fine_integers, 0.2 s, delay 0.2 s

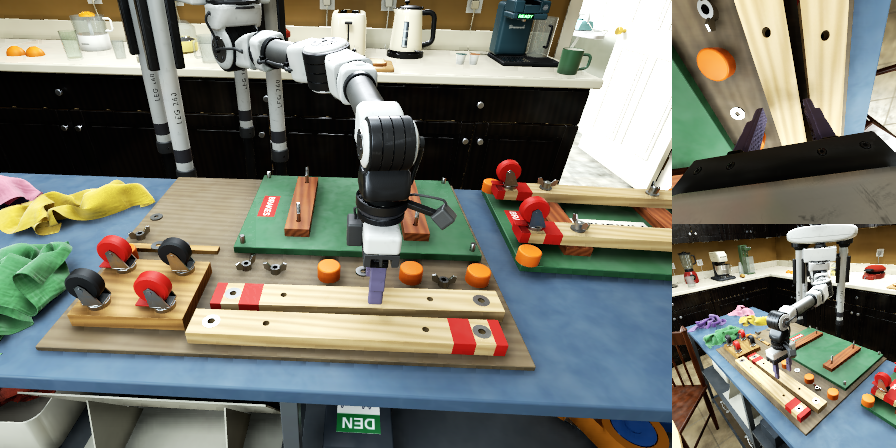R 934 -87 862, -1 0 -100, 82 -57 -1, 52. Base. Camera 1288 -400 1263, -70 47 -54, 55 83 2
93419,-8654,86201,-27762,-14625,97,5226,0,0,0

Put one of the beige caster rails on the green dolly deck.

93409,-8634,85238,-27895,-14526,-1,5226,1,1,0
